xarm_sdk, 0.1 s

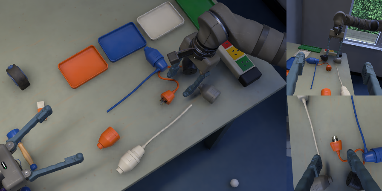R 587 38 110, -10 28 -95, 90 44 3, 56. L 449 366 254, 41 -91 -7, -91 -42 2, 124. Camera 164 247 1118, 37 -9 -93, -19 -98 2
right.set_servo_cartesian([587.1, 37.8, 109.6, 178.0, -17.2, 116.9])
right.set_gripper_position(383)
left.set_servo_cartesian([448.8, 365.7, 254.0, 166.3, -85.8, -51.8])
left.set_gripper_position(850)

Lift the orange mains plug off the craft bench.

right.set_servo_cartesian([596.0, 45.8, 81.5, 179.3, -15.0, 121.0])
left.set_servo_cartesian([448.6, 365.7, 254.0, 166.1, -85.9, -51.6])
